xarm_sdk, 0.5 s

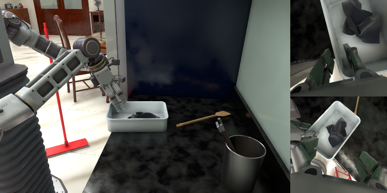R 629 40 166, 36 21 -91, 51 -86 0, 112. L 606 192 55, 40 7 -91, 15 -99 -1, 40. Camera 849 -746 547, -12 90 -42, 99 13 0
right.set_servo_cartesian([628.6, 40.5, 165.6, -180.0, -25.0, 30.5])
right.set_gripper_position(850)
left.set_servo_cartesian([606.0, 191.9, 55.2, -179.6, -24.1, 8.5])
left.set_gripper_position(304)

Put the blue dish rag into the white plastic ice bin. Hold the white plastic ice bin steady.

right.set_servo_cartesian([619.8, 28.5, 170.6, -180.2, -24.3, 29.2])
left.set_servo_cartesian([600.9, 192.5, 79.1, -179.6, -24.1, 8.5])
